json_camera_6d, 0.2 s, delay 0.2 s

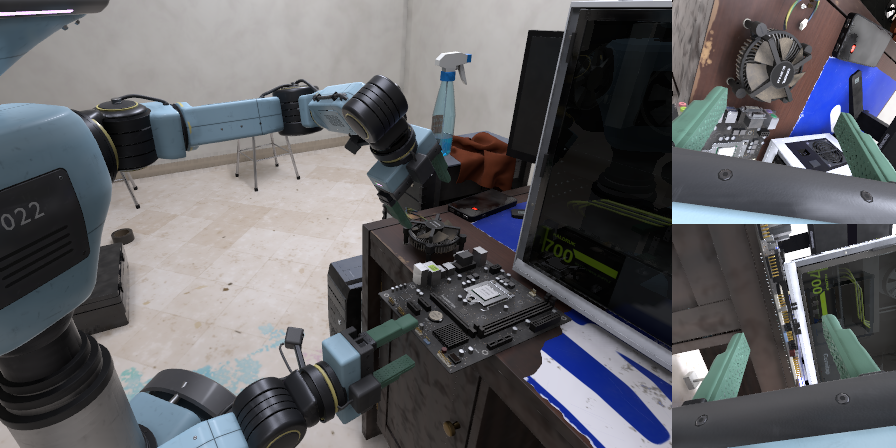R 98 168 570, 84 -28 45, -4 -88 -48, 67. L 154 -45 709, 48 55 68, 65 -74 14, 98. Camera 431, -3 -88 -48
{"right": {"position": [0.098, 0.168, 0.570], "rotation": [-0.534, -0.392, 0.749, -0.036, -0.875, -0.483], "gripper": 0.067}, "left": {"position": [0.154, -0.045, 0.709], "rotation": [-0.585, -0.376, 0.718, 0.653, -0.744, 0.142], "gripper": 0.098}}

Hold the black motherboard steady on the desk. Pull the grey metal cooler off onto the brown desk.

{"right": {"position": [0.069, 0.178, 0.555], "rotation": [-0.535, -0.397, 0.746, -0.038, -0.870, -0.491], "gripper": 0.070}, "left": {"position": [0.151, -0.075, 0.691], "rotation": [-0.587, -0.380, 0.715, 0.654, -0.743, 0.142], "gripper": 0.098}}
